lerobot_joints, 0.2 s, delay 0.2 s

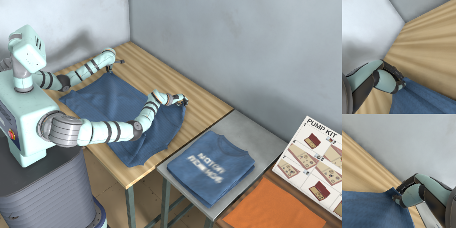R joints 65 24 -44 51 10 -62 92, 759 -202 28, 42 -15 -89, 84 -30 45, 1, tips 15 36 102, 17 50 105, 3 48 105. L joints 54 13 1 68 21 -123 110, 636 303 30, 0 0 -100, -40 -92 0, 0, tips 15 -36 102, 18 -48 105, 3 -46 104. Torso joints 210. Base. Camera -207 -1027 1174, 52 49 -69, 72 -70 5
{"right_j1.pos": 64.8, "right_j2.pos": 23.9, "right_j3.pos": -44.3, "right_j4.pos": 51.2, "right_j5.pos": 9.9, "right_j6.pos": -61.9, "right_j7.pos": 91.6, "right_grip.pos": 1, "right_thumb_x.pos": 14.8, "right_thumb_y.pos": 35.6, "right_thumb_z.pos": 102.4, "right_index_x.pos": 16.8, "right_index_y.pos": 49.9, "right_index_z.pos": 105.3, "right_middle_x.pos": 3.4, "right_middle_y.pos": 48.0, "right_middle_z.pos": 104.5, "left_j1.pos": 54.1, "left_j2.pos": 13.3, "left_j3.pos": 0.5, "left_j4.pos": 67.8, "left_j5.pos": 21.0, "left_j6.pos": -122.9, "left_j7.pos": 109.8, "left_grip.pos": 0, "left_thumb_x.pos": 14.7, "left_thumb_y.pos": -36.2, "left_thumb_z.pos": 102.4, "left_index_x.pos": 18.3, "left_index_y.pos": -47.7, "left_index_z.pos": 104.7, "left_middle_x.pos": 3.1, "left_middle_y.pos": -46.2, "left_middle_z.pos": 104.0, "t1.pos": 210.4, "forward.pos": 0.0, "left.pos": 0.0, "turn_left.pos": 0.0}

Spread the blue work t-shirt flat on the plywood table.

{"right_j1.pos": 64.0, "right_j2.pos": 25.0, "right_j3.pos": -43.1, "right_j4.pos": 55.0, "right_j5.pos": 11.6, "right_j6.pos": -64.7, "right_j7.pos": 90.6, "right_grip.pos": 0, "right_thumb_x.pos": 15.4, "right_thumb_y.pos": 49.4, "right_thumb_z.pos": 96.4, "right_index_x.pos": 17.4, "right_index_y.pos": 36.6, "right_index_z.pos": 100.1, "right_middle_x.pos": 3.7, "right_middle_y.pos": 43.0, "right_middle_z.pos": 102.2, "left_j1.pos": 53.9, "left_j2.pos": 13.1, "left_j3.pos": 0.9, "left_j4.pos": 69.0, "left_j5.pos": 21.2, "left_j6.pos": -123.8, "left_j7.pos": 109.6, "left_grip.pos": 0, "left_thumb_x.pos": 15.4, "left_thumb_y.pos": -49.2, "left_thumb_z.pos": 96.4, "left_index_x.pos": 17.0, "left_index_y.pos": -35.5, "left_index_z.pos": 99.6, "left_middle_x.pos": 3.4, "left_middle_y.pos": -42.6, "left_middle_z.pos": 102.2, "t1.pos": 210.4, "forward.pos": 0.1, "left.pos": 0.0, "turn_left.pos": 0.0}
